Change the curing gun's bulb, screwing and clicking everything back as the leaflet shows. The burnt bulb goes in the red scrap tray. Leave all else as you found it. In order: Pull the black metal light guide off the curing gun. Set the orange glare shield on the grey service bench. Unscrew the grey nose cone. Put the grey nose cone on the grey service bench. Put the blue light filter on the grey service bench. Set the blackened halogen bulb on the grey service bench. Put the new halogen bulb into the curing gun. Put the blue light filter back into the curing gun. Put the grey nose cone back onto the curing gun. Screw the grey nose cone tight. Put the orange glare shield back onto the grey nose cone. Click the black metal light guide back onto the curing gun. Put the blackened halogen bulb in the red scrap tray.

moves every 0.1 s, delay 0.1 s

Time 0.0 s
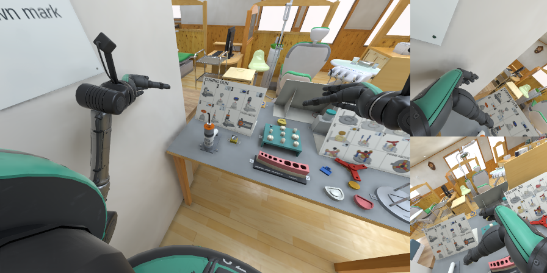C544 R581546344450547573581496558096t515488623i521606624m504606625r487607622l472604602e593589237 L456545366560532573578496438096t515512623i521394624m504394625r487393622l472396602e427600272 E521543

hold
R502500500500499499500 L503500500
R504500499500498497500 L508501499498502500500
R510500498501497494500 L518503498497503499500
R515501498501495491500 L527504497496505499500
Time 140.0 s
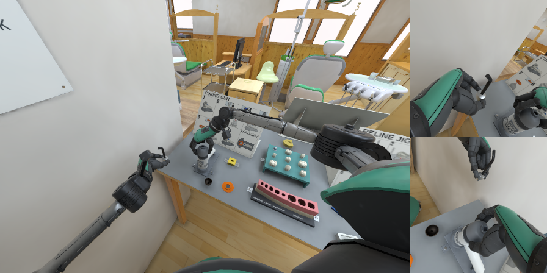C541 R496617361502600499401502516043t516517624i524576625m506575625r490540558l478540553e587557309 L457607339550557565579500439009t515470624i515435625m507455565r490458558l478459553e404592225 E480540

R501499500501545500500r500501498l500501498
R501499500501545500500
R501499500501546500500
R501499500501549500500r500502499
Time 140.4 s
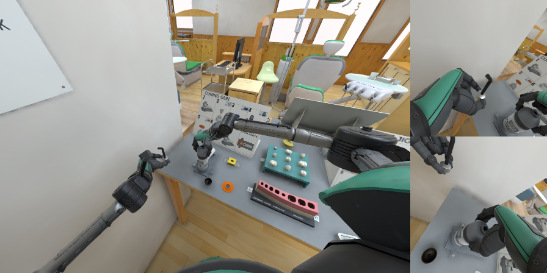C541 R496617361500600499431501572043t516517624i524576625m506575625r490541556l478541551e590558307 L457607339550557565579500439009t515470624i515435625m507455565r490458558l478459553e404592225 E480540

R500499501501552499500
R500499501501554499500
R501499501501555499500
R501499501501555499500
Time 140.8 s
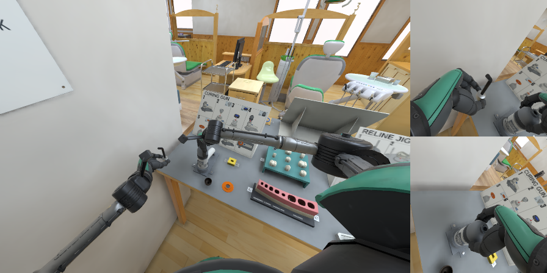C541 R496617361499600499496501600043t516517624i524575625m506575625r490543556l478542551e578566310 L457607339550557565579500439009t515470624i515435625m507455565r490458558l478459553e404592225 E480540

R501499500501548498500t501524495i498488498m500488497
R500499500501529498500t500506500i500497500m500497500
Rt500499500i500501500m500501500e489500503
Ri500502500m500502500
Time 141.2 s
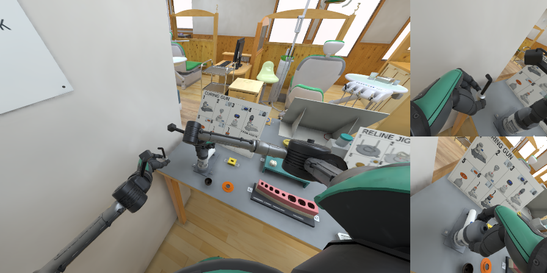C541 R497617361500600500549500587046t515515625i524575625m506575626r490543556l478542551e566571311 L458607339550557565579500439009t515470624i515435625m507455565r490458558l478459553e404592225 E480540

R501499500500498500500t501500500i500503500
R500500500500492500500t501499500i500503500m500503500
R500500500500486500500t501494500i500507500m500506500r500499502l500499501
R501500500500482500500t500494499m500506499r500497503l501498505
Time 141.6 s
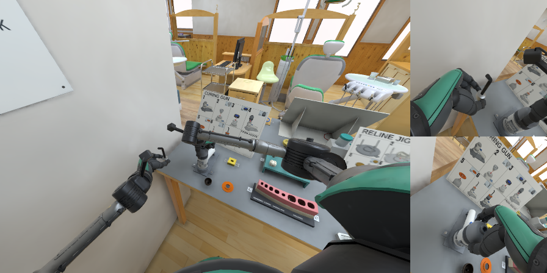C541 R496617361500600500542500591051t516513625i524579625m506578626r490543556l478542551e569570311 L457607339550557565579500439009t515470624i515435625m507455565r490458558l478459553e404592225 E480540

R501499500500482500500t499496500i499504500m500505500r500498506l500499504
R500499500500482500500t499500500m500502500r500499504l501498504
R500500500500482500500t500502500r500500503l500499505
R500500500500482500500t500502500r500500502
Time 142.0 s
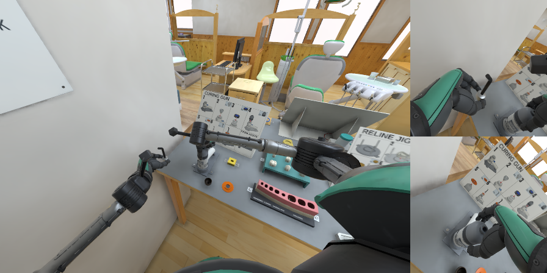C541 R496617361500600500521500598061t515508624i524584625m506583625r490540561l478540555e574568310 L457607339550557565579500439009t515470624i515435625m507455565r490458558l478459553e404592225 E480540

R500500500500482500500r500500502l500501503
R500499500500482500500t500501500r500500502l501500501
R500500500500483500500r500500502l501500501e514491498
R500500500500483500500r500500502
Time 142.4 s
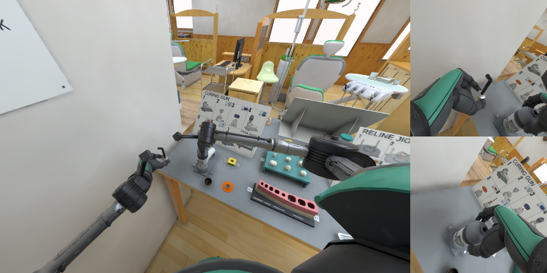C541 R497617361501600500492500600059t515510624i524584625m506583626r490540563l479539559e581565309 L457607339550557565579500439009t515470624i515435625m507455565r490458558l478459553e404592225 E480540

R500499500499478500500r500500502
R499499499499465500500
R500499500499454501500
R500500500499452501500e516482497
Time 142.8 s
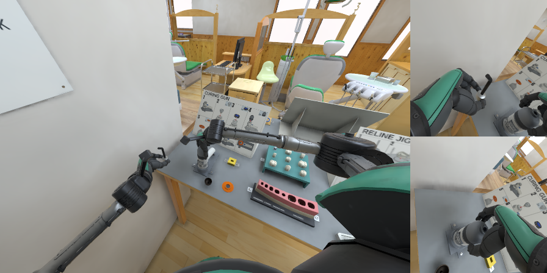C541 R496617361501600500453501588059t515510624i524584625m506583626r490540566l479539560e588560307 L457607339550557565579500439009t515470624i515435625m507455565r490458558l478459553e404592225 E480540

R500499501500454501500
R500499501500456501500
R500500500499457501500
R499499500499456501500
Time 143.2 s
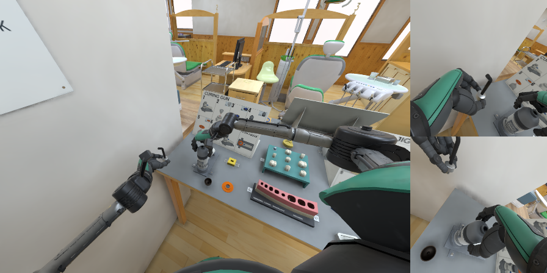C541 R496617361501600500409501542059t515510624i523584625m506583626r490540566l479539560e589556308 L457607339550557565579500439009t515470624i515435625m507455565r490458558l478459553e404592225 E480540

R499499500499452500500
R499499500499449500500
R499499500499447501500e458503518
R499500499499447500500
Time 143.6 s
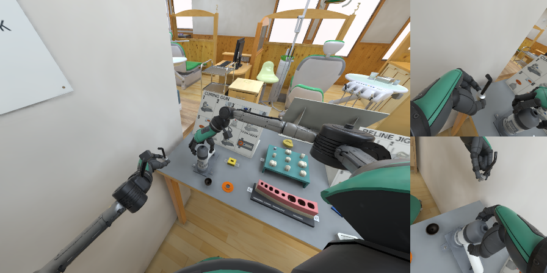C541 R496617361501600500403501476059t515510624i523584625m506583626r490540566l479539560e576559314 L457607339550557565579500439009t515470624i515435625m507455565r490458558l478459553e404592225 E480540

R499500499500446500500
R499500498500446499500t500504500i500496500m500496500
R500500499500446499500t500505500i500495500m500495500
R500499499499452498500t500505500i500495500m500495500
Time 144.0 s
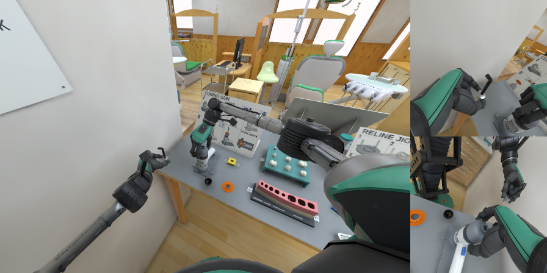C541 R496617361499600501446500416055t515512624i524582625m506582626r490540566l479539560e553557319 L457607339550557565579500439009t515470624i515435625m507455565r490458558l478459553e404592225 E480540

R500499499499471498500t500504500i500495500m500495500
Rt500504500i500495500m500495500
Rt500499500i500495500m500495500
Rt500502500i500499500m500499500
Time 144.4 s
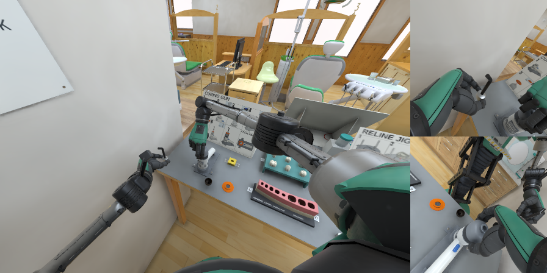C541 R496617361500600500479500402047t515515624i524578625m506576626r490540566l479539560e544555320 L458607339550557565579500439009t515470624i515435625m507455565r490458558l478459553e404592225 E480540

Rt501517498i499493499m500493498r500500499l500501498
Rt502531493i499487498m500487496r500500497l500500497
R501500500500514500500t503536489i499483496m500483494l501500497e518501501
R501500500501534500500t503535490i499482496r500500497l501500497
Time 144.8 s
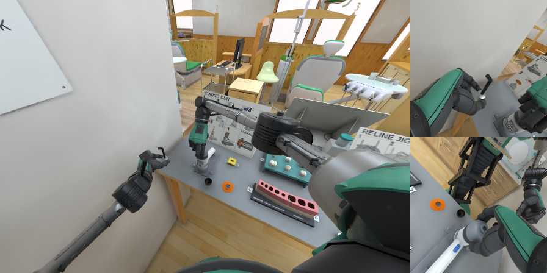C541 R496617361500600500477500403044t515517624i524577625m506576626r490540564l479539558e546555320 L457607339550557565579500439009t515470624i515435625m507455565r490458558l478459553e404592225 E480540

R502500500501548500500t503536489i498480496m499481494r500500497
R502500500500553500500t504536489l500500498e560509489
R502500500500554501500t505536489r499500497l500500498
R501500500501553501500
